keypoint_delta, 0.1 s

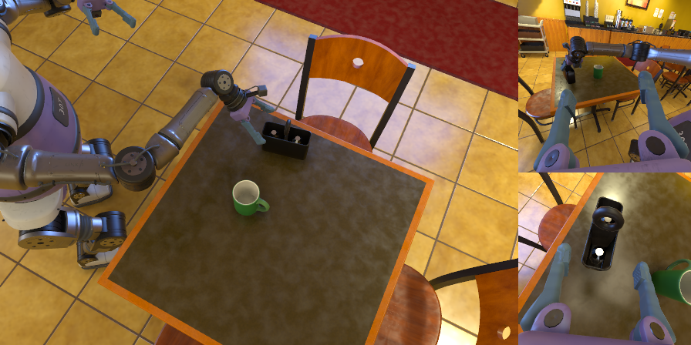R 24 1078 680, 63 76 -16, -25 0 -97, 100. L -400 884 884, 63 13 -77, -69 -37 -62, 100. Camera 1957, 1 90 43, 100 -1 0

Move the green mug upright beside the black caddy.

R478480459482511513497510510 L500500499500500501500499501
